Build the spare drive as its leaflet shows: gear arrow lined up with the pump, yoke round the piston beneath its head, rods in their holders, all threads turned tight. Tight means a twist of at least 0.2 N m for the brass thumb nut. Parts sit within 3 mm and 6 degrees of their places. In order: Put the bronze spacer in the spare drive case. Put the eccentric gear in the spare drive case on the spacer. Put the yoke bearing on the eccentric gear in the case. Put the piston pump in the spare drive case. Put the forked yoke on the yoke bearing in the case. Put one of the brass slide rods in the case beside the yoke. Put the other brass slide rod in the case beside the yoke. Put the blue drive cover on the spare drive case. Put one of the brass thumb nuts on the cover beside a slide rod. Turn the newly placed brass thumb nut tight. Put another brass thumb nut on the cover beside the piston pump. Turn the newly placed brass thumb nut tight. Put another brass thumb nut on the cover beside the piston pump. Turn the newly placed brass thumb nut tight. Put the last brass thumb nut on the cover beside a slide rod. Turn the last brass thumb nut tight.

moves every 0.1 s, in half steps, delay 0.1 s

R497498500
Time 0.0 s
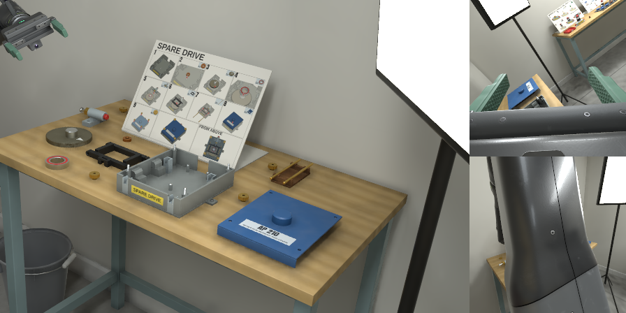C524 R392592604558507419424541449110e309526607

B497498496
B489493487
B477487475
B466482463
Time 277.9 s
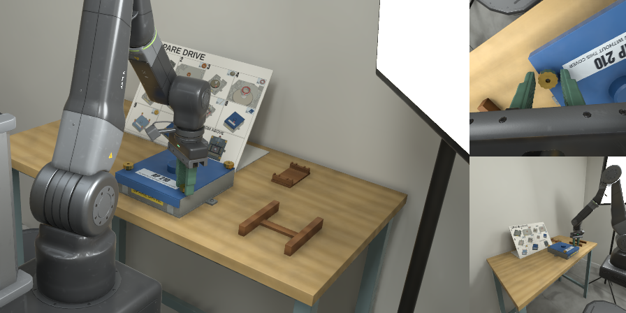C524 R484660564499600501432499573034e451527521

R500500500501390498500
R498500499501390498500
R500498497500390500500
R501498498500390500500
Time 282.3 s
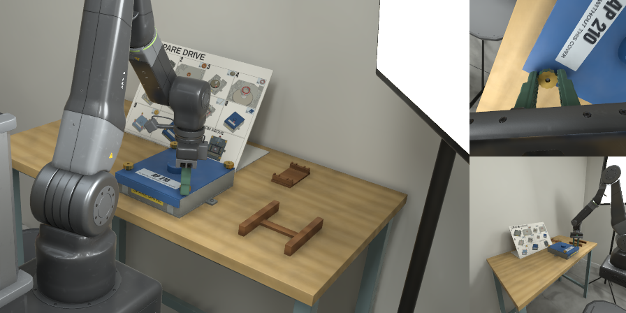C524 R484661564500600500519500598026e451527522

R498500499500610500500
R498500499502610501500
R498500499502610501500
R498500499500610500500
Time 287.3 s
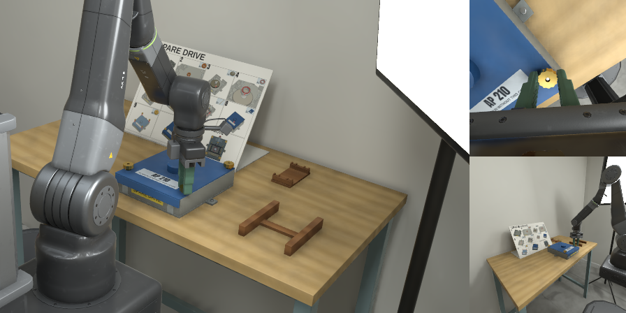C524 R484660564500600500522500402025e451527521

R498500499500604500500
R498500499500604500500
R498500499500604500500
R498500499502606501500
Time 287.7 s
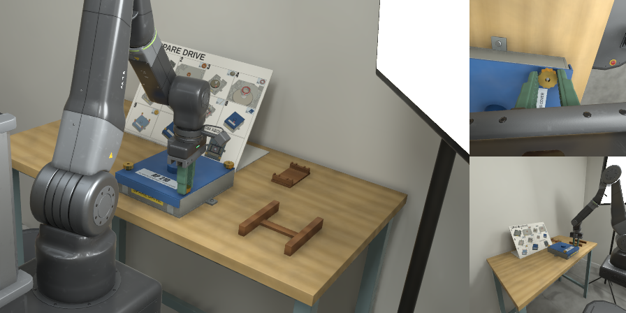C524 R484660564500600500446500416025e451527521

R498500499502606501500
R498500499499604502500
R498500499499604502500
R498500499499606502500
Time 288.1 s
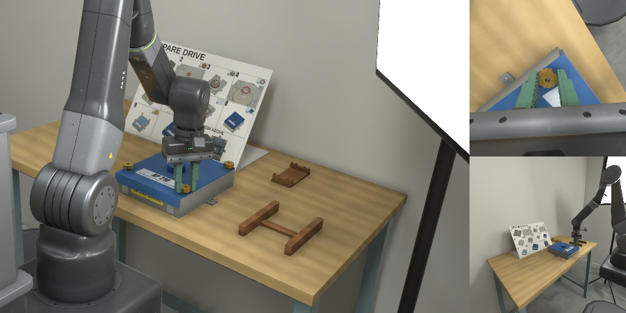C524 R484661564500600500402500480025e451527521

R498500499502606501500
R498500499502604501500
R498500499500604503500
R498500499500606503500
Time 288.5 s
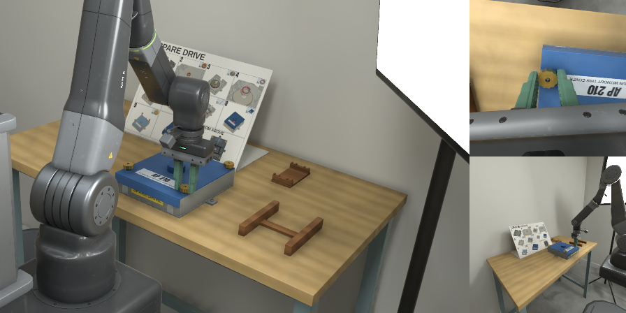C524 R484661564500600500417500556025e451527521

R498500499500606503500
R498500499500606503500
R498500499502606501500
R498500499500604500500
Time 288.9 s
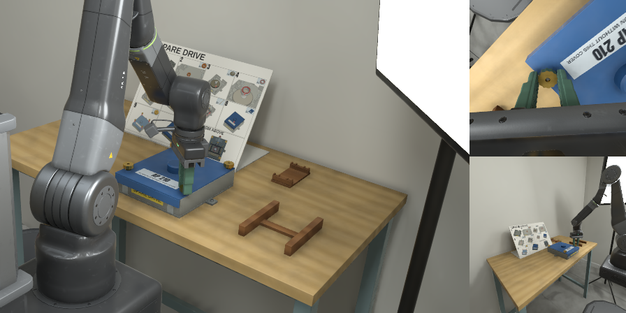C524 R484661564500600500484500599025e451527521

R498500499500604500500
R498500499500606500500
R498500499502606501500
R500500497502580501500
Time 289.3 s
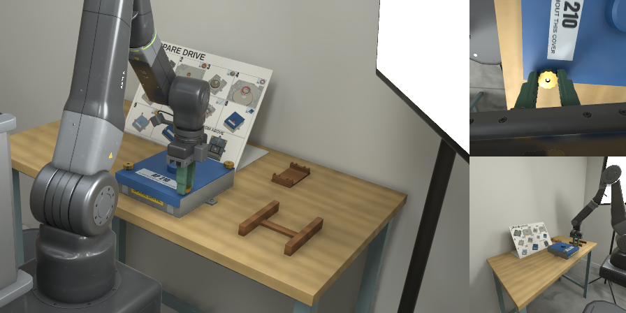C524 R484661564500600501558500581027e451527521

R500500497500538500500
hold
hold
R500500497500506500500
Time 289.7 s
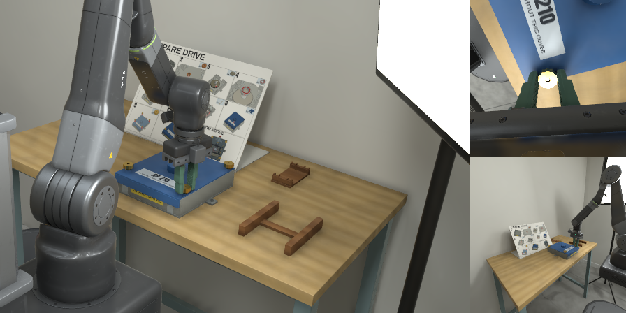C524 R484661564500600501571500571025e451527521

R500500497499544502500
R498500499499584502500
R498500499500602500500
R498500499500598500500
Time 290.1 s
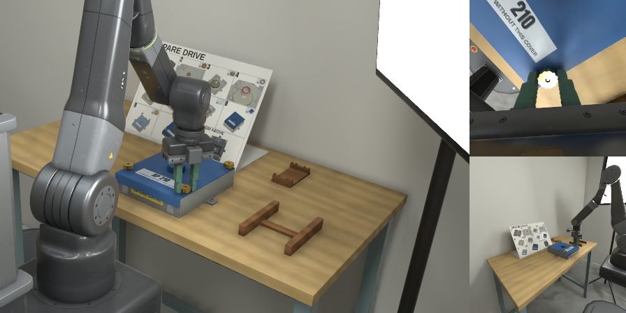C524 R484661564500600500596500527027e451527522

R500500497500560500500
R500500497500522500500
R498500499500506500500
hold
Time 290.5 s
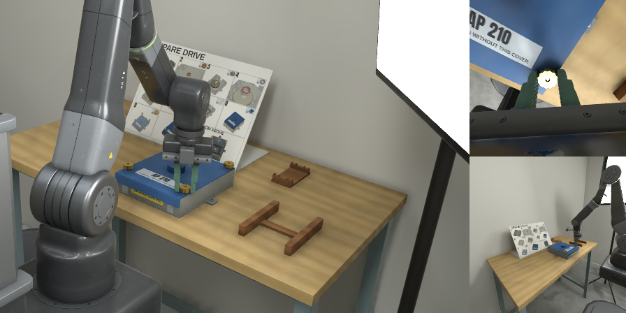C524 R484661564500600500600500501026e451527521

R498500499500502500514
hold
hold
hold
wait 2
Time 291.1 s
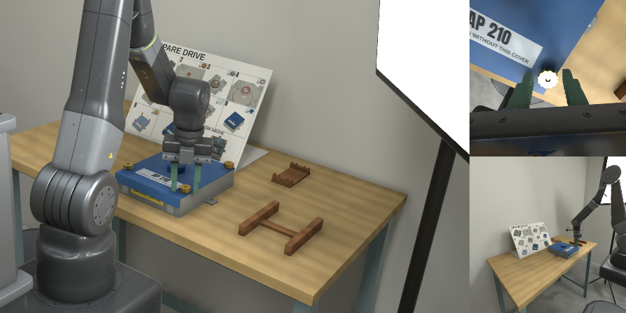C524 R484661564500600500600500500040e451527522

hold
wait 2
R500476500503498500500
R501448506510494501500
R498420522536486501500
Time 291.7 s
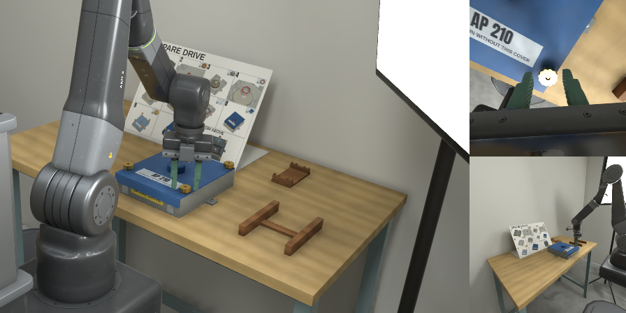C524 R484656565500600504600500502040e449525516

R495400537561480504540
R494396542573476509540
R493402543576476512540
R495418540564480511540
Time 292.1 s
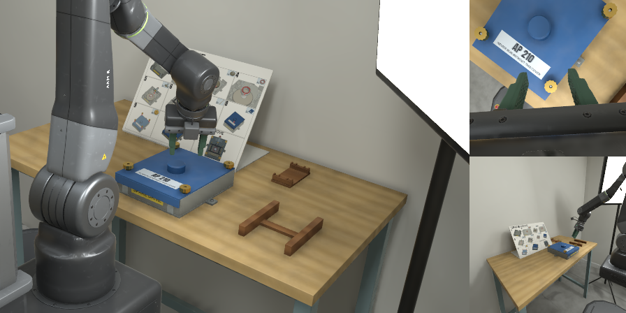C524 R482634573489585551598501519076e442521493

R497438529546484510534
R497464519526490506500
R499488507510496503500
hold
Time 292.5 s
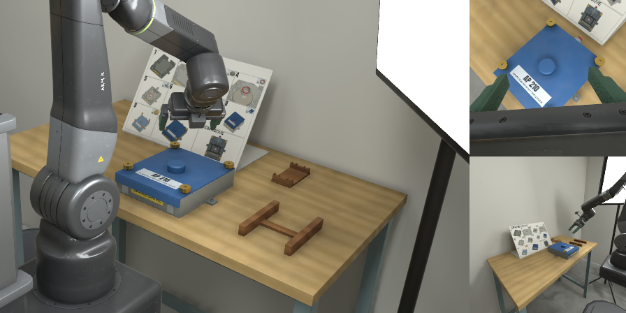C524 R482625578481571568596500527110e441521491

hold
hold
hold
hold
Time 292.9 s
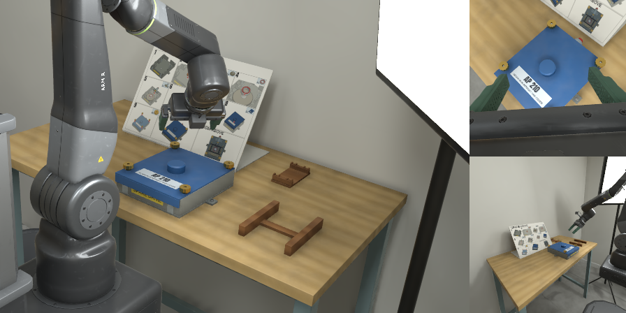C524 R482626578481571568596500527110e442521491

hold
hold
hold
hold
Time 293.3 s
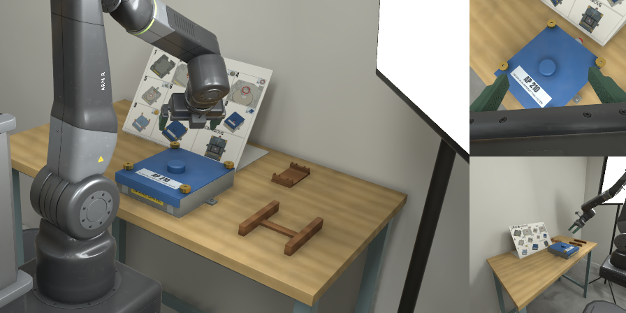C524 R482626578481571568596500527110e442521491

done
